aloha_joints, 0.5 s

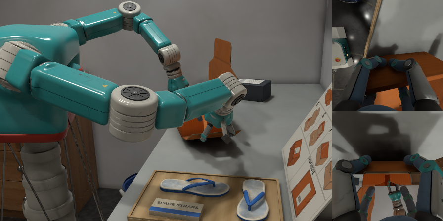R joints 65 48 -55 77 112 -66 -107, 551 -139 73, -2 70 -72, -72 49 50, 80, tips 0 -47 123, 47 0 123, 0 46 123, -47 0 123. L joints 101 54 -108 103 84 -54 -62, 518 207 42, 23 0 -97, 67 72 16, 9, tips 0 11 122, 12 0 122, 0 -12 123, -13 0 122. Torso joints 310. Base. Camera 310 -1129 447, 10 95 -30, 99 -12 -4
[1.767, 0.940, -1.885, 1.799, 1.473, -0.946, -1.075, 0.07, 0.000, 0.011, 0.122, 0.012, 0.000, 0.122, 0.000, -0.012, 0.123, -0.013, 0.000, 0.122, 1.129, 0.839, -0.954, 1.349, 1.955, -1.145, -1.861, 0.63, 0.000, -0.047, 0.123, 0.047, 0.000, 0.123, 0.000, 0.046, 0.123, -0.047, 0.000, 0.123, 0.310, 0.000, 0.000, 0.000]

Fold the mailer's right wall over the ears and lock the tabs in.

[1.765, 0.929, -1.889, 1.790, 1.474, -0.952, -1.076, 0.00, 0.000, -0.013, 0.105, -0.020, 0.000, 0.096, 0.000, 0.023, 0.094, 0.021, 0.000, 0.095, 1.305, 0.776, -0.982, 1.383, 1.946, -1.150, -1.655, 0.63, 0.000, -0.047, 0.124, 0.047, 0.000, 0.123, 0.000, 0.047, 0.123, -0.047, 0.000, 0.123, 0.310, 0.000, 0.000, 0.000]
